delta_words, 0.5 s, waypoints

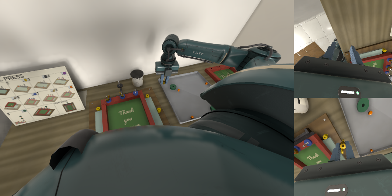R 99 399 421, 1 100 1, 100 -1 8, 17. L -449 329 -7, 0 100 -1, 24 1 97, 45. Base. Head -31 53. Camera 1365, 0 80 60, 100 0 0

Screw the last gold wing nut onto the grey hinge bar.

R left 137 up 22 near 9 ccw 44 close 17 L right 0 B500500500
